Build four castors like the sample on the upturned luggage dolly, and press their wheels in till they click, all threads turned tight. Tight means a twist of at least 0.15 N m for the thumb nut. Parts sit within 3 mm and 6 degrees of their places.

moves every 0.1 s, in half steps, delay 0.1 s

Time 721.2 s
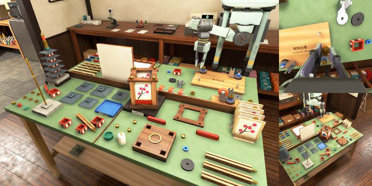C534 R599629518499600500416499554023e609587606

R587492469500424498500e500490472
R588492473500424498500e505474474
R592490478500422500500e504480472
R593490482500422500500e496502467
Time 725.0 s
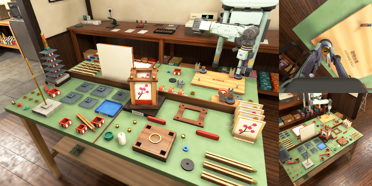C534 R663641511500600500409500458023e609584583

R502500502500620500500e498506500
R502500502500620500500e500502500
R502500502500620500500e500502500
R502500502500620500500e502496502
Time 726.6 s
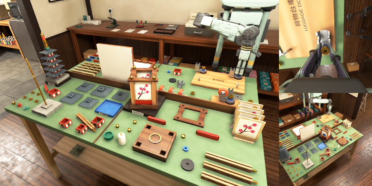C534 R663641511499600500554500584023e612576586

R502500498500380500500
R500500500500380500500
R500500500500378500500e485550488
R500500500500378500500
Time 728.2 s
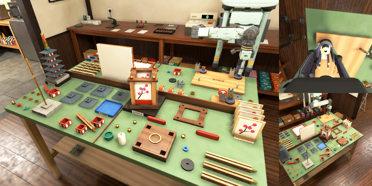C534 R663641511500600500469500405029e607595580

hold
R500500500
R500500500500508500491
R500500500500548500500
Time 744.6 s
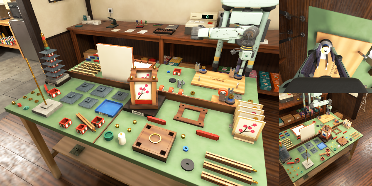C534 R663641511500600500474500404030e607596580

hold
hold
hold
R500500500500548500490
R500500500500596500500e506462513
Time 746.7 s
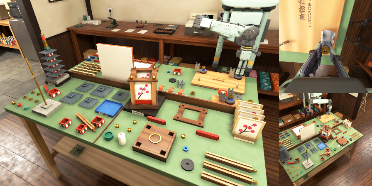C534 R663642511500600500545500589023e611579585

hold
hold
R502498498498452498510
R502498498498404498506
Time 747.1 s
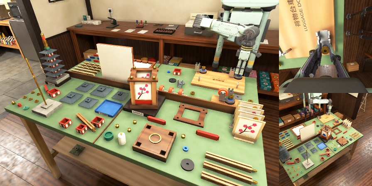C534 R663641511499600501556500583023e611579585

R502500498500380500500
R500502500500380500500e488548484
R500500500500384500500
R500500500500390500500
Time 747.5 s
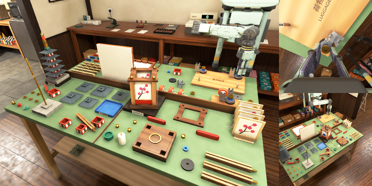C534 R663641511500600500485500599030e608589582

R500500500500428500500
hold
R500500500
hold
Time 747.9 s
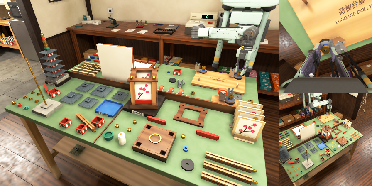C534 R663641511500600500437500578030e607595580

R500500500500502500481
R500500500500512500500
R500500500500526500500
R500500500500554500500e505472509
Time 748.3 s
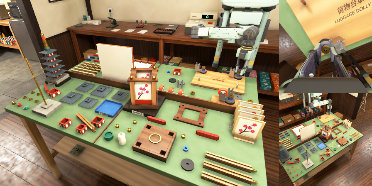C534 R663641511500600500440500580026e607595580

R502500498500578500500
R500500498500592500500
R500500498500594500500e511458511
R500500500500594500500
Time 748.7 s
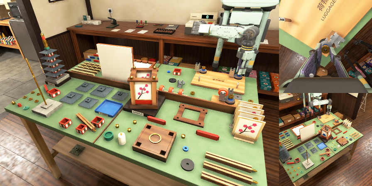C534 R663641511500600500485500599024e608589582

R500500500500592500500
R498500500500578500500
R500500500500556500500
R500500498500530500500
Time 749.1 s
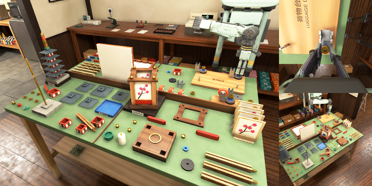C534 R663641511500600500548500587024e610581584

R500500498500512500500
hold
hold
hold
R500500500500500500539
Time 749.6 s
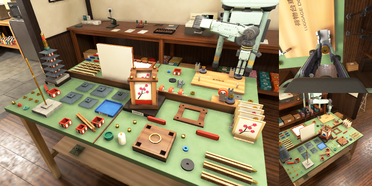C534 R663641511500600500556500583023e611580585

hold
hold
hold
hold
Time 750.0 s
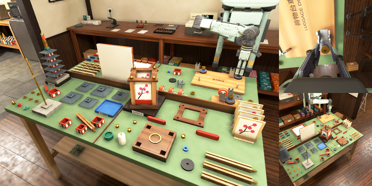C534 R663641511500600500556500583039e611580585

hold
hold
hold
R500488500
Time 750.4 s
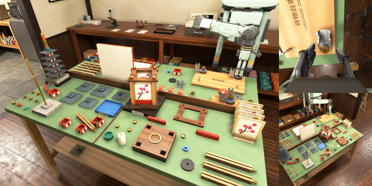C534 R663641511500600500556500583062e611580585

R500468500
R496446499e509474509
R490430501
R469438502
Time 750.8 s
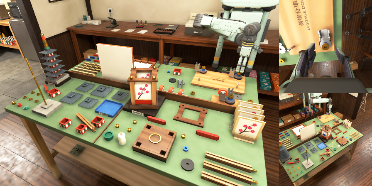C534 R662633511500600500556500583062e611577585

R439462504500502500500
R414486507
R400496509
R392502510e492524547
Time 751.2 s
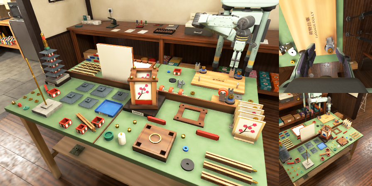C534 R649626512500600500557500582062e611577592

R392506508e494522542
R392508508e495522536
R394508508500502502500e496520528
R390508510e497518526
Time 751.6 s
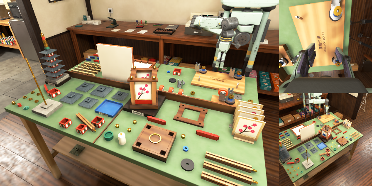C534 R627627514501600500557500582062e610582600

R392508510
R392508508
R392508508
R392508508e496510497
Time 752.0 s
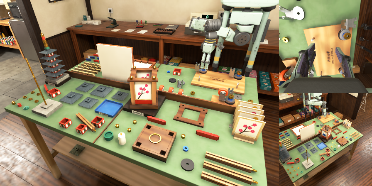C534 R604629516501600500557500582062e609587604

R394508508e497506492
R394508508500502502500e496508485
R392510508e495510479
R392508506e496506471
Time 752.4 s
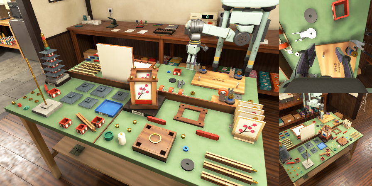C534 R581630518501600500558499581062e608589602

R392508506e495506461
R398514507e495508459
R415524505e497512465
R437532502
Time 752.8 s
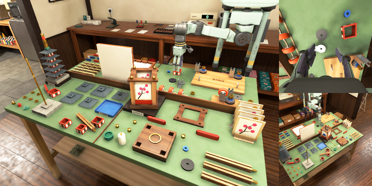C534 R560633520501600500558499581062e607591595

R466536499
R488528498
R498514498
hold
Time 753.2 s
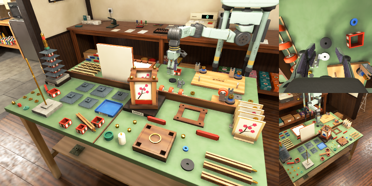C534 R553639520500600500558500581062e606595592

hold
hold
hold
R500522502500502500500
R500546502
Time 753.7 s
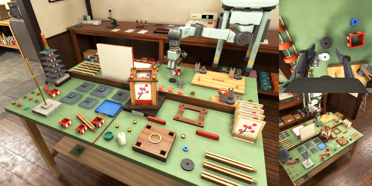C534 R553639520500600500558500581062e606595592

R500564502
R500564500e495528507
R500550500
R500534500
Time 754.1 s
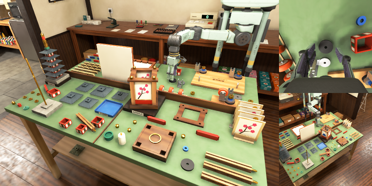C534 R553650520500600500559500581062e605600594

R500516500
hold
hold
hold
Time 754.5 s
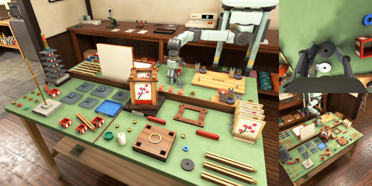C534 R553655521500600500559500581062e605603594

R500500500500500500482
hold
hold
hold
hold
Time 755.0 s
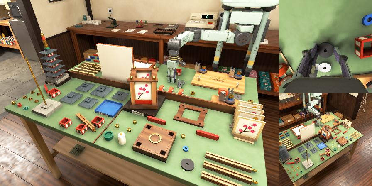C534 R553655521500600500559500581049e605603594

hold
R500500500500500500493
R500500500500500500504
R500488500
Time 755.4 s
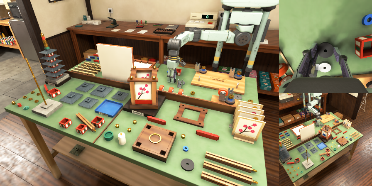C534 R553655520500600500559500581049e605603594

R500468500
R500440498
R502416498e506456487
R508410497e508448487
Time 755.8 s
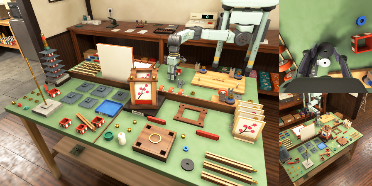C534 R553646520500600500559500581049e605600594

R521422491
R545448482500498500500
R570474471
R588490463500498500500e502494512
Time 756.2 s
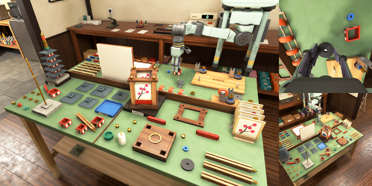C534 R558633518500600500558500581049e607591592

R596496458500496498500e502492502
R601498457e503492496
R601498457500496498500e501494490
R600498459e502494488
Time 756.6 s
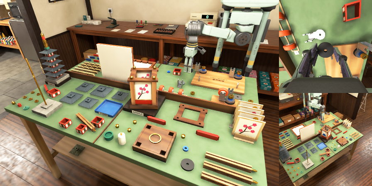C534 R578631510499600500557500582049e607590594

R598498459500496498500e501496478
R603500457e502496472
R598500459500496498500e504490470
R599500457
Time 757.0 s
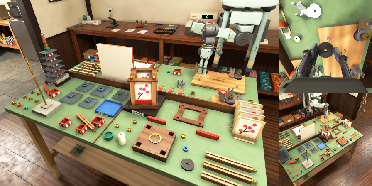C534 R601631501500600500555500584049e607589589

R601500457498496500500
R598500459
R600500459500496498500e509492451
R596502458e513486445
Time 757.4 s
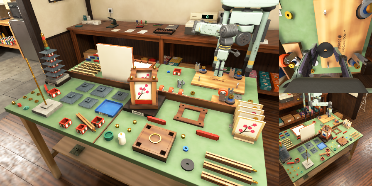C534 R619631493499600500553501585049e609587581

R590502462500496500500e516486444
R577504468e512494453
R554508477e508500469
R532510486
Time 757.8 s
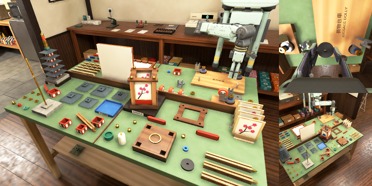C534 R639632484499600500550500586049e611584570

R513506494
hold
hold
hold
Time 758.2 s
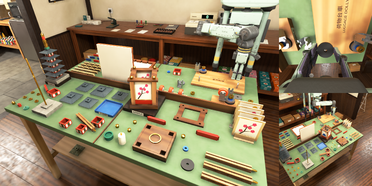C534 R642633483500600500550500586049e612585567

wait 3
R513508492500498498500
R524516483
R522524483
R511526489
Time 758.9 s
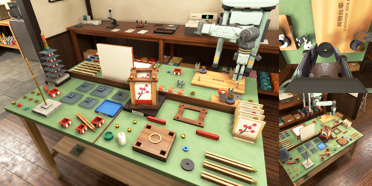C534 R644635482501600500550500587049e612586565

R504526497
R500522498
R500522500
R500520500
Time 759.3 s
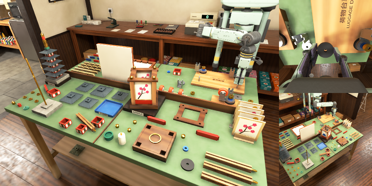C534 R646640480500600500550500587049e612588563

R500520500
R500516500
R500510500e500496502
Re502492500
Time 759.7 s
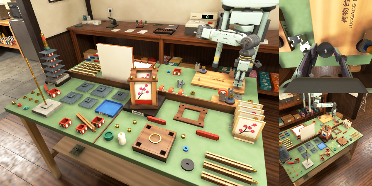C534 R646643480500600500550500587049e612591563

hold
hold
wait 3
R502500500
R502494500
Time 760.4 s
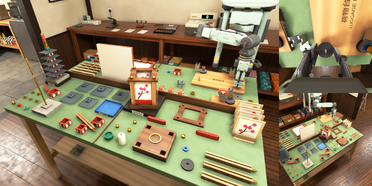C534 R646643480501600500550500587049e612589564

hold
R500498500
R500506500
R500510500
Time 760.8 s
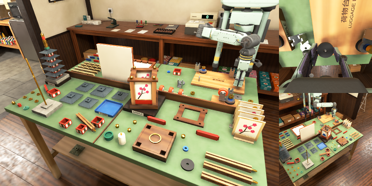C534 R646643480501600500550500587049e612589564

hold
hold
hold
R500514500
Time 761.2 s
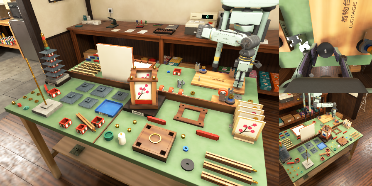C534 R646644480501600500550500587049e612590564

R500526500
R500532500
R500524500
R500514500
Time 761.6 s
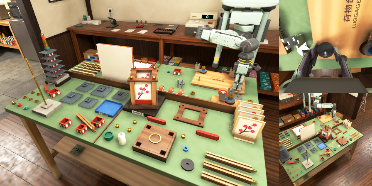C534 R646649480501600500550500587049e611592563

hold
hold
R500500500500500500513
hold
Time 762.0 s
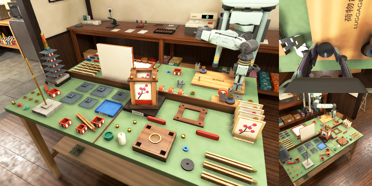C534 R646650480501600500550500587049e611593563

hold
hold
R500498500
R500482500
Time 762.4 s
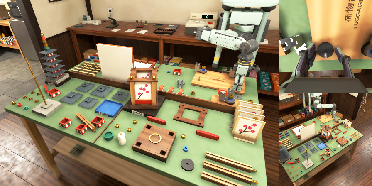C534 R646650480500600500550500587062e611593563

R500460500
R500436500
R500424498500498500500e510462499
R497434490500488500500e513466490
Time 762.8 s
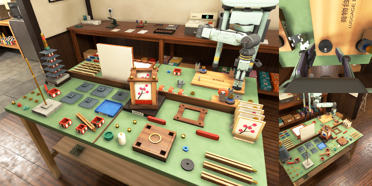C534 R646641480501600500550500587062e612590564

R493452477500476502500
R487476458500460502500
R483490445500444500500
R482500437500436500500
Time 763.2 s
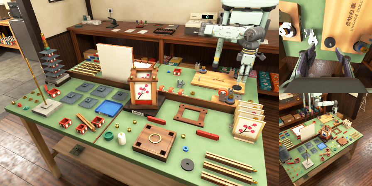C534 R644632474500600500530500595062e615586559

R482506439500436500500e521512448
R486518452500450502500
R488528466500466502500
R494536483500482502500
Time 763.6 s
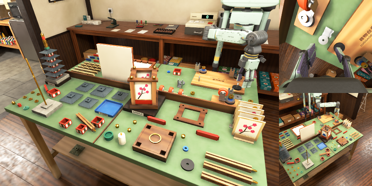C534 R641634463500600500490500599062e619589549

R499534494
R500522500
hold
hold
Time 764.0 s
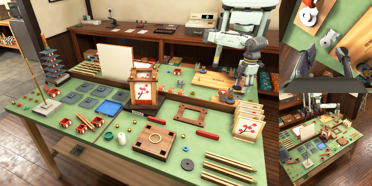C534 R641639461500600500484499599062e619593547

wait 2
R497520496498502500494
R493544493498504498500
R493564495e494526499
R496564497
